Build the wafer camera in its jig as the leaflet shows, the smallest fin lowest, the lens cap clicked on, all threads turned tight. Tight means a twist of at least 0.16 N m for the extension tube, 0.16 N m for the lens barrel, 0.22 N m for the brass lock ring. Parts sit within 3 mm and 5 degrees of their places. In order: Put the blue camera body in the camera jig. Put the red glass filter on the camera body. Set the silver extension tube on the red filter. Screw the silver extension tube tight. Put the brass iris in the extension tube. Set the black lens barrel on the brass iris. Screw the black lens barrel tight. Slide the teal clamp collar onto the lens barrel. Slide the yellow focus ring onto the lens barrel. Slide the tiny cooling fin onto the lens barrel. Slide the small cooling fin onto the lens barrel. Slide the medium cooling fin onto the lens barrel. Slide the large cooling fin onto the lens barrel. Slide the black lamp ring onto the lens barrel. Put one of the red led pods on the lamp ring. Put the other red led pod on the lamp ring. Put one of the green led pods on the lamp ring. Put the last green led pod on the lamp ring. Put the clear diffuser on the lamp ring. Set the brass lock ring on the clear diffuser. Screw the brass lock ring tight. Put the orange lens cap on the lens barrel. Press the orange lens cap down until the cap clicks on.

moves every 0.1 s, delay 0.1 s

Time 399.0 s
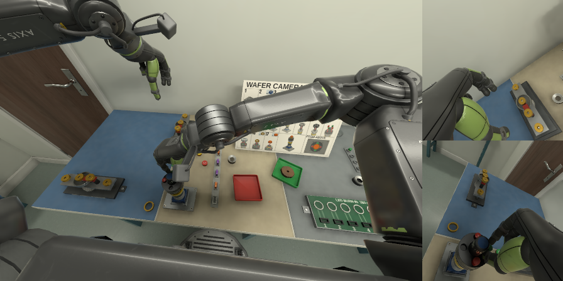C551 R470596299492599491406495535004t515534624i515562626m507545563r490542556l478541551e571540306 L459560350500600500490500401063t515493625i524415626m506414626r490459566l478461560e390519288 E506550

Rt500492500i500502500m500497506l501498505
Rt500494500m499499507r500499506
Rm499500504
R501499499m500501504r500500504l500500502
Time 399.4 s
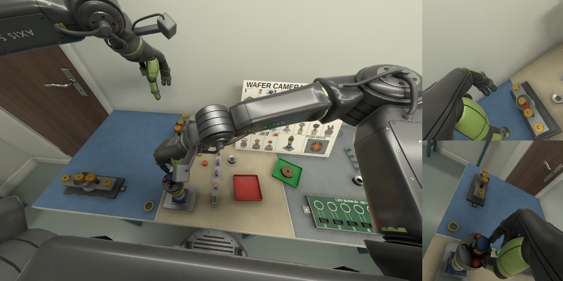C551 R470596299492599491406496535012t515528624i515565626m506543571r491540563l479539556e571540306 L459560350500600500490500401063t515493625i524415626m506414626r490459566l478461560e390519288 E506550

R501497500r500500502
R501493500t499498501m500500502r500500502l500500502
R501489502497500500500t500501501m500500502
R502485506493500500500t500503501l500500502
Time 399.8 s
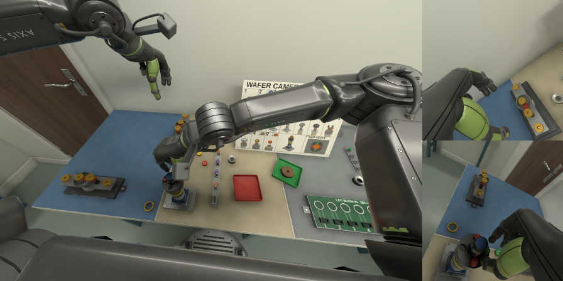C551 R470594300492599489406496535014t515526625i515565626m506543573r491540566l479539558e572539305 L459560350500600500490500401063t515493625i524415626m506414626r490459566l478461560e390519288 E506550

R502482510489500501500t500503500
R502481513487500501500
R501486510490500501500
R501493504
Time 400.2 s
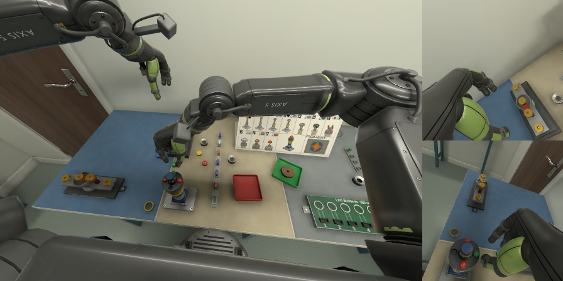C551 R470587304491596473406501535011t515529625i515565626m507543574r491540566l478539560e573541305 L459560350500600500490500401063t515493625i524415626m506414626r490459566l478461560e390519288 E506550

hold
hold
R501497498t500499500i500501500
R501488499t500498500i500502500e500493499
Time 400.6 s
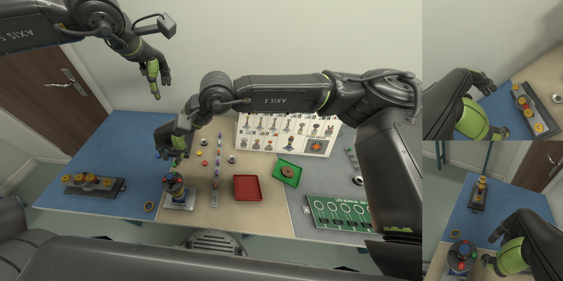C551 R470586304491596473406501535011t515529625i515565626m507543574r491540566l478539560e573541305 L459560350500600500490500401063t515493625i524415626m506414626r490459566l478461560e390519288 E506550

R505479500500502500500e505485496
R523479504502514500500e524476487
R543486507504528499500e541472477
R555497508504535498500e545474471
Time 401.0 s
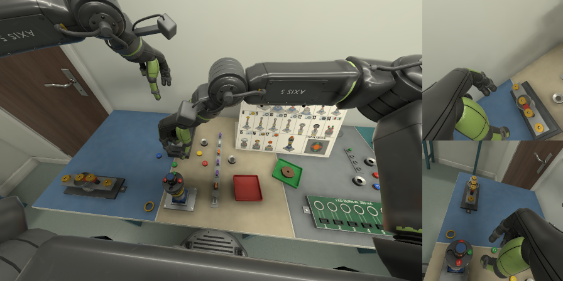C551 R479579306486597478416500554013t515527625i515567626m507543574r491540566l478539560e584532299 L459560350501600500490500401063t515493625i524415626m506414626r490459566l478461560e390519287 E506550

R558508509504537497500
R557513510504538496500
R556513511503538495500
R555513511503537495500
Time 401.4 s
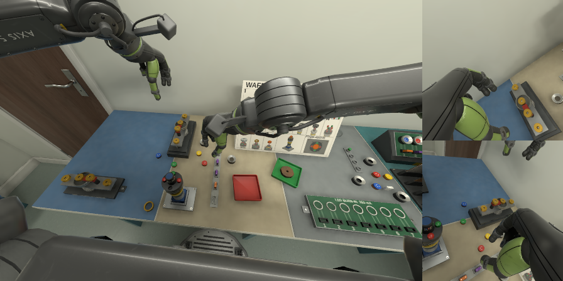C551 R503583312482598493457499590014t515527625i515567626m507543574r491540566l478539560e599526288 L459560350500600500490500401063t515493625i524415626m506414626r490459566l478461560e389519288 E506550

R555513511503537494500
R556513511502538494500
R556513511500538494500e508499492
R556513512499538494500e505499494
